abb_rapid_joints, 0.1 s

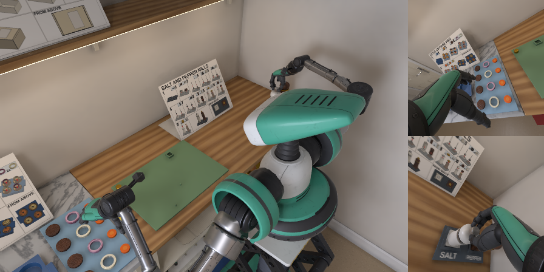R joints 54 103 -48 87 102 -55 -6, 434 -614 186, -1 0 -100, 99 -14 -1, 16, tips 15 31 124, 23 63 125, 6 62 125, -10 40 59, -21 40 53. L joints -4 55 55 126 63 -108 16, 342 480 239, 0 0 -100, -96 -26 0, 96, tips 15 12 123, 21 -106 124, 4 -106 125, -13 -107 122, -28 -104 102. Torso joints 266. Base. Camera -231 654 1037, 52 -55 -65, -73 -69 0
T_ROB_R: MoveAbsJ [54.1,103.4,-48.4,86.7,102.4,-54.9,-6.3], vmax, fine, tool0;
T_ROB_R: g_MoveTo 16.4;
T_ROB_R: Set_thumb [15.3,31.2,123.7];
T_ROB_R: Set_index [23.5,62.9,124.8];
T_ROB_R: Set_middle [5.6,62.3,124.9];
T_ROB_R: Set_ring [-9.6,40.5,58.9];
T_ROB_R: Set_little [-21.3,40.3,53.2];
T_ROB_L: MoveAbsJ [-3.8,54.9,55.3,126.4,63.2,-107.6,16.0], vmax, fine, tool0;
T_ROB_L: g_MoveTo 96.0;
T_ROB_L: Set_thumb [15.1,12.0,123.1];
T_ROB_L: Set_index [21.1,-105.7,124.2];
T_ROB_L: Set_middle [4.0,-106.2,125.3];
T_ROB_L: Set_ring [-12.5,-106.9,121.5];
T_ROB_L: Set_little [-28.1,-104.4,102.2];
Set_torso [266.0];
Set_base [0.0,0.0,0.0];

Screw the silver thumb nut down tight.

T_ROB_R: MoveAbsJ [47.9,105.4,-43.4,94.7,82.5,-56.6,32.0], vmax, fine, tool0;
T_ROB_R: g_MoveTo 1.7;
T_ROB_R: Set_thumb [16.3,42.6,120.2];
T_ROB_R: Set_index [22.6,58.3,123.3];
T_ROB_R: Set_middle [5.6,55.8,122.4];
T_ROB_R: Set_ring [-9.6,41.0,57.7];
T_ROB_R: Set_little [-21.2,41.2,51.8];
Set_base [0.0,0.1,0.0];
